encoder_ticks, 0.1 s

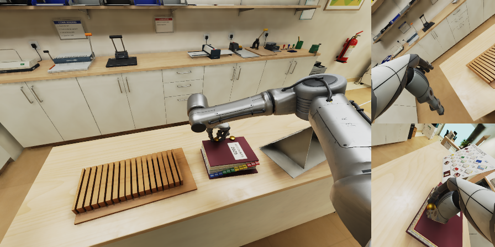R joints 81 52 -91 109 74 -105 161, 628 -268 81, 1 0 -100, 4 -100 0, 17, tips 16 33 134, 28 65 135, 6 67 135, -11 46 60. L joints -1 84 46 129 92 -99 35, 430 500 377, 0 0 -100, -100 -1 0, 104, tips 9 10 133, 25 -112 135, 6 -113 135, -11 -113 131. Torso joints 735. Base. Head -12 38. Camera 140 -16 586, 77 -17 -62, -21 -98 0
2972,2644,1010,3285,2888,857,3883,17,16,33,134,28,65,135,6,67,135,-11,46,60,2040,3009,2568,3514,3089,923,2451,104,9,10,133,25,-112,135,6,-113,135,-11,-113,131,735,0,0,2048,1911,2479

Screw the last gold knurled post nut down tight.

2995,2661,987,3315,2871,881,3833,18,16,33,133,28,66,135,6,69,135,-11,46,60,2044,3015,2570,3509,3095,921,2452,104,9,10,133,25,-112,135,7,-113,135,-11,-113,131,731,0,0,2048,1910,2479
